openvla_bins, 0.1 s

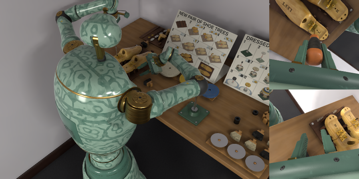R 36 -105 1548, -74 37 57, -30 -93 22, 33. L -118 -322 1605, 6 70 71, -34 69 -64, 29. Base. Camera 1982, -6 -71 -71

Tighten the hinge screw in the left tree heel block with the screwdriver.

128 128 128 128 128 128 76 128 126 126 128 118 118 44 128 128 128
